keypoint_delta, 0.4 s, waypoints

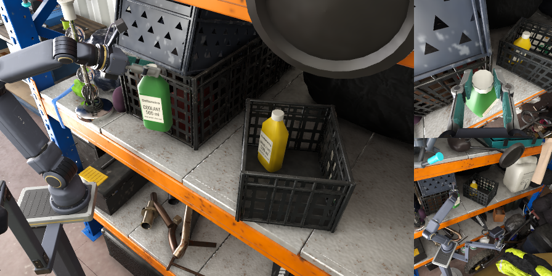R -151 452 821, 78 45 44, 49 0 -87, 34. Camera 1911, 0 65 76, 100 -1 0

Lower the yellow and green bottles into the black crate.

R596448417537483453499483511
